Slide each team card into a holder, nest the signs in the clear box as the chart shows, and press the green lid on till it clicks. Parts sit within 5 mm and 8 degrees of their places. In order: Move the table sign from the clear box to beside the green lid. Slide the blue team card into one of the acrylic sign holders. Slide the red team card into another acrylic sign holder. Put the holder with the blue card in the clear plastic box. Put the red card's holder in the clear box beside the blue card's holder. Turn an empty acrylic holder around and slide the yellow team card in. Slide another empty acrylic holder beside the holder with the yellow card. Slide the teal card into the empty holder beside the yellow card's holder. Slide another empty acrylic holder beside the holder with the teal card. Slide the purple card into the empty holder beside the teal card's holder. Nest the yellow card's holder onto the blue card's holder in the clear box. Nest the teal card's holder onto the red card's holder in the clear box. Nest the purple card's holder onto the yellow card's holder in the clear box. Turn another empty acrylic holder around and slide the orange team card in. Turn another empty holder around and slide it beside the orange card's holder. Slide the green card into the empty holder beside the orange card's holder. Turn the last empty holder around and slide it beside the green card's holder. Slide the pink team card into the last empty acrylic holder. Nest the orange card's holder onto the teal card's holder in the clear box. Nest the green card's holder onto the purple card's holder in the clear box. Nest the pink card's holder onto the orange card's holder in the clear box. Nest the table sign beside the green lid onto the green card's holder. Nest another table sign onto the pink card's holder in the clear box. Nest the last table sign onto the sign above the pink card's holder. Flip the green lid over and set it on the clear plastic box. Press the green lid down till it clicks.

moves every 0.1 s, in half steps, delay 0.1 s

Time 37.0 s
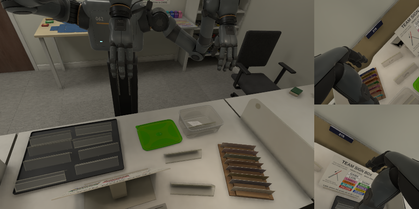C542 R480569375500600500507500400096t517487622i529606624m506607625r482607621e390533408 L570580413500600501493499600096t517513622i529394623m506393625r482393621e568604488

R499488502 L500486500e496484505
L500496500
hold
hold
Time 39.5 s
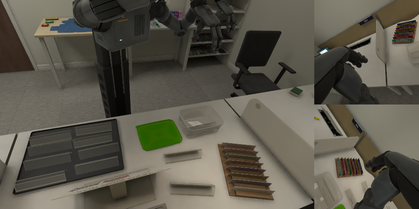C542 R560567430500600500574500432096t517487622i529606623m506607625r482607621e474531393 L598578520499600500427499568096t517513622i529394623m506393625r482393621e544602575

L499500498 B500500544
L498500496 B500500534
R498500496 B500500524
B500500514
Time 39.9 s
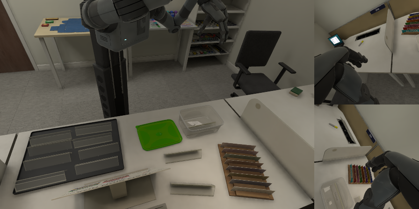C542 R568567445500600500581500442096t517487622i529606623m506607625r482607621e486531397 L595578538499600500419499558096t517513622i529394623m506393625r482393621e535602585

R498500494 L500498496
hold
hold
hold
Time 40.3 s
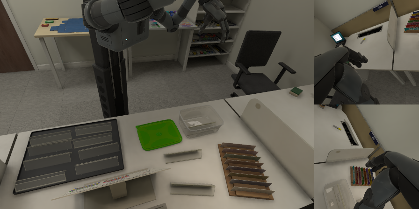C542 R569568446500600500582500443096t517487622i529606623m506607625r482607621e486531397 L594578540499600500418499557096t517513622i529394623m506393625r482393621e534602586

hold
hold
hold
Rr501485501
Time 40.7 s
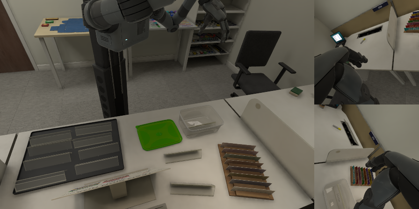C542 R569567446500600500582500443096t517487622i529606624m506607625r482607621e486531397 L595578540499600500418499557096t517513622i529394623m506393625r482393621e534602586

Rr504457493
Rr505439466
Rr503453449
hold
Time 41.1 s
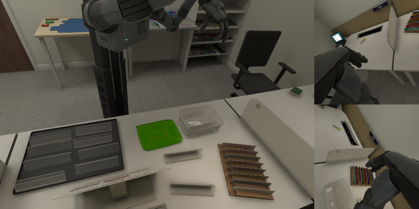C542 R569567446500600500582500443096t517487622i529606623m506607625r487549600e486531397 L595578540499600500418499557096t517513622i529394623m506393625r482393621e535602586

hold
Rr500499494
Rr500501496
R500502500
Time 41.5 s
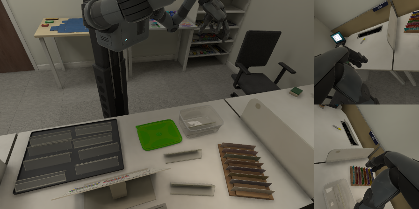C542 R569567446500600500582500443096t517487622i529606623m506607625r487539569e486531397 L595578540499600500418499557096t517513622i529394623m506393625r482393621e534602586

R502504506504500499500r500501498
R504510511510500498500
R505516517516498498500e500510496
R508522525521498498500e500512494
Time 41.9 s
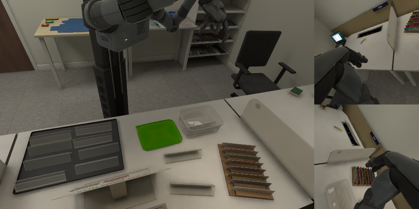C542 R569569448501600505582502443096t517487622i529606623m506607625r487540567e486533396 L594578540499600500418499557096t517513622i529394623m506393625r482393621e534602586

R510524531526500496500e499516492
R511528539533500496500e498520490
R511528545539500495500e499530487
R511528549545504495500e499532487
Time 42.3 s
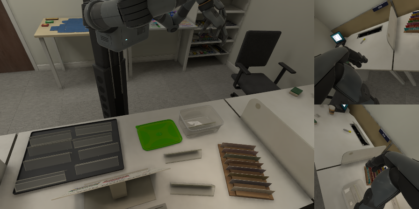C542 R572575456503597526583512446096t517487622i529606623m506607625r487540567e487537394 L594578540499600500418499557096t517513622i529394623m506393625r482393621e535602586

R513526555554506496500e497532486
R512520558559508498500e497536486
R512514558564512498500e496546484
R514506557571516500500e494546485
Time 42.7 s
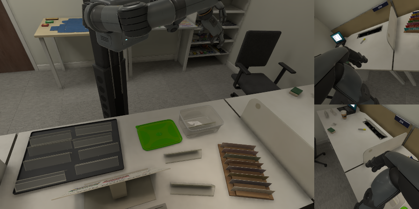C542 R575579469508579561581531450096t517487622i529606623m506607625r487540567e486545392 L595578540499600500418499557096t517513622i529394623m506393625r482393621e534602586

R514496552579520503500e492552484
R519488542584524506500e486552482
R522480528587528507500e484554482
R528476511590534510500e483556485
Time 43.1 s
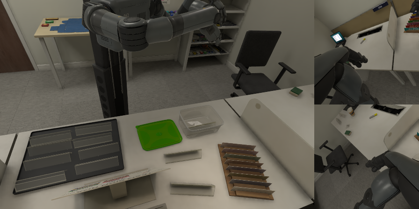C542 R579576481519533592573559464096t517487622i529606623m506607625r487540567e484556389 L595578540499600500418499557096t517513622i529394623m506393625r482393621e534602586

R533472491596538516500e482562488
R542480471606544523500e484568493
R556496450618552533500
R571532435636558552500
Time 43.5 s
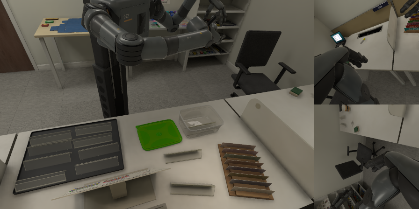C542 R588569478547470583556583498096t517487622i529606623m506607625r487540567e481570387 L595578540499600500418499557096t517513622i529394623m506393625r482393621e535602586

R579574432646558565500
R575618438649556572500
R559654449650556574500e503610568
R537684462648560575500e500600575
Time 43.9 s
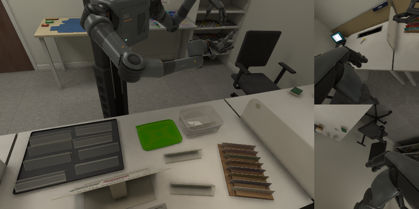C542 R605587461589455503531566568096t517487622i529606623m506607625r487540567e482593399 L595578540499600500418499557096t517513622i529394623m506393625r482393621e535602586

R512704476644564572500e494592582
R487708490637570569500e489580582
R470682495622574559500e489560571
R461648489607578548500e492542557
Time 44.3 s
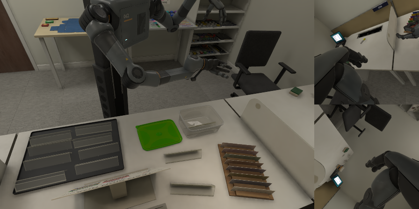C542 R606632454579532448555499583096t517487622i529606623m506607625r487540567e480610415 L595578540499600500418499557096t517513622i529394623m506393625r482393621e535602586

R462606474591580535500e496524540
R465568460576582524500e501510523
R469542450562580514500e504502511
R472526445552580507500e507498506
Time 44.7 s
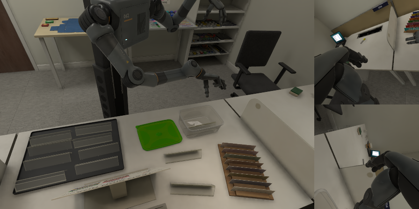C542 R596655448534581452593477527096t517487622i529606623m506607625r487540567e480614421 L595578540499600500418499557096t517513622i529394623m506393625r482393621e535602586

R474516444544578502500e507494502
R474510446539576500500e508492499
R472506451533570496500e508494499
R472502455528568493500e506494500
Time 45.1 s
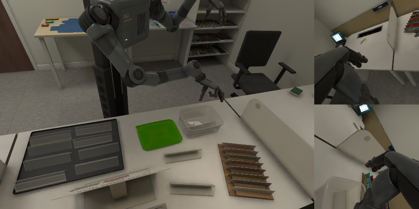C542 R590659437510594468591478465096t517487622i529606623m506607625r487540567e481613421 L595578540499600500418499557096t517513622i529394623m506393625r482393621e535602586

R473500459523564493500e507494502
R475498465519558495500e509494501
R475498469515552494500e507494502
R476498473510548494500e507494502
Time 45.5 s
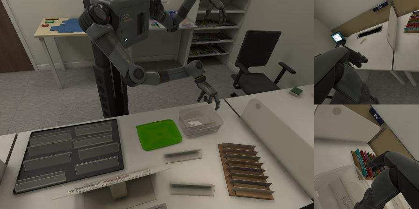C542 R583660429504598482564483425096t517487622i529606623m506607625r487540567e482612421 L594578540499600500418499557096t517513622i529394623m506393625r482393621e535602586

R478498476507542495500e507494502
R481496479505534496500e504496500
R485496484505528496500e503496501
R487498488503522497500e503498501
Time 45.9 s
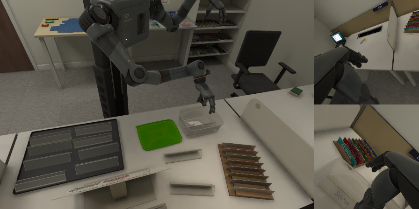C542 R579659424504599486539486409096t517487622i529606623m506607625r487540567e483611421 L595578540499600500418499557096t517513622i529394623m506393625r482393621e534602586

R491498493501516497500e503498501
R494498496
R497498499500504500500
R499500498
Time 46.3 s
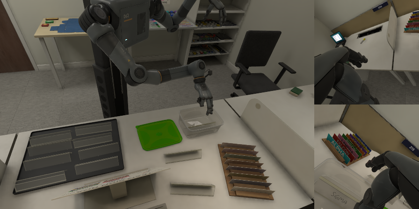C542 R577659423504599487530486406096t517487622i529606623m506607625r487540567e483611421 L595578540499600500418499557096t517513622i529394623m506393625r482393621e534602586

hold
hold
R501518502500498500500t500502501i500499501m500498500 L508500465500506500500t500499500i500501500m500502500r500502500e506476515
R499534503t500507502i499493501m500493500 L519500428500514500500t500493502i499507501m500507500r501507500e512448530
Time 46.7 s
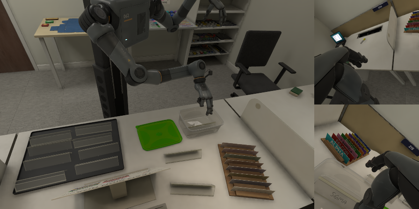C542 R577659423504599487529486405096t517487622i529606624m506607625r487540567e483611421 L595578539499600500418499557096t517513622i529394624m506393625r482393621e535600587

R500528500t500511502i499489501m500488500 L525500406500518500500t500489502i499512501m500512500r501512500e525436525
Rt500510501i499486501m500488500 L528500397500520500500t500485501i499514501m500512500r501512500
Rt500512500i499488500m500488500 L528500392497520499500t500488500i499512500m500512500r501512500
Rt500510500i499489500m500488500 L530500389497520499500t500491500i499511500m500512500r501512500
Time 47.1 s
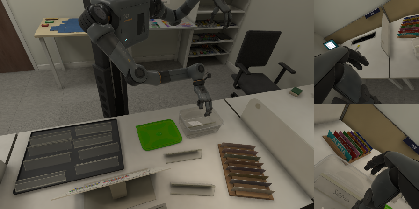C542 R577664423504599487530486405077t517499624i528591625m506594625r487540567e483612422 L600578519499600501427498568074t517499624i528409625m506406625r483407621e543587588

Rt500510500i499489500m500488500 L528500392497520499500t500490500i499511500m500512500r501512500
R498500501t500511500i499490500m500488500 L528500392497520499500t500488500i499510500m500512500r501511500
Rt500510500i500496500m500495500 L529510394497520499500t500497500i500501500m500499500r500505500e554490436
Rt500502500 L528522397497520497500t500502500i500501500m500501500e547510428
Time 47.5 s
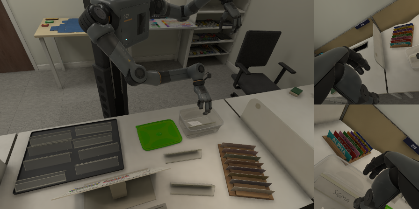C542 R577664423504599487530486405050t517512624i526578625m506579625r487540567e483612422 L606578496499600501438498578048t517486624i526422625m506421625r485421621e556580577

Rt500501499i500496499m500497499r500500499 L526544404497520497500t500498500i500502500m500503500r500502500e534518435
Ri500498500m500497500r500499500 L524562413497516499500e522524446
Rt500501500m500499500r500500501 L519580428499514498500
Rt500506500i500498500m500498500r500500499 L514592443499512498500t500498500i500502500
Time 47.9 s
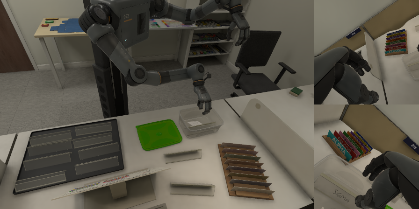C542 R577664423504599487530486405045t517515623i526576625m506576624r487540567e483612422 L612589476499600501449499586045t517485624i526423625m506423625r485423621e561584565

Rt500501500i500499500m500499500r500501500 L513600450499510498500t500493499i500505499m500502499
Rt500505500i500497500m500497500r500500499 L513600452497508499500t500498500i500501500m500501500
Rt499500500i500501500m500501500r500500501 L513602452497508499500i500499500
L513602452499510498500
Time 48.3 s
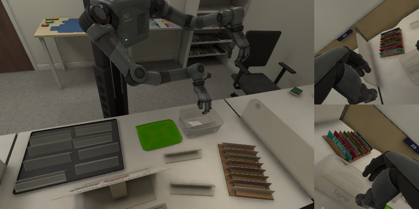C542 R577664423504599487530486405039t517519623i526574625m506574624r487540566e483612422 L615610465499600500455499589039t517481624i526426625m506425624r485424621e561592558

L513602450499510498500
Rt500499500 L513600452499508498500
L511602453499508498500
L513602452499510498500
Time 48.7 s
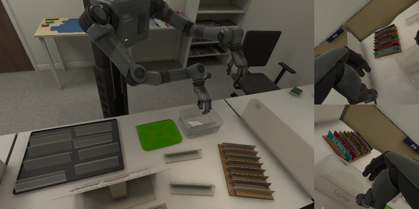C542 R577664423504599487530486405041t516518623i526576625m506576624r487540567e483612422 L617631455499600500461499592041t517482624i526425625m506424625r485424621e560599549

L513600452499510498500
L511598453499508498500
L511588457499508498500
L508572465499506498500
